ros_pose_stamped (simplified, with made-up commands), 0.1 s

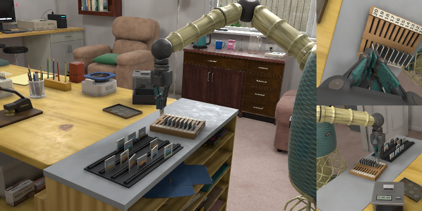R 715 -30 114, -3 0 -100, -99 -11 3, 2. Camera 123 1116 550, 44 -84 -32, -88 -48 3
pose: {position: {x: 0.7147, y: -0.0298, z: 0.1139}, orientation: {x: 0.745, y: -0.667, z: -0.012, w: 0.009}}
gripper: {position: 0.0019}

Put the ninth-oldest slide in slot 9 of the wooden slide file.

pose: {position: {x: 0.7143, y: -0.0321, z: 0.1106}, orientation: {x: 0.737, y: -0.675, z: -0.010, w: 0.013}}
gripper: {position: 0.0000}
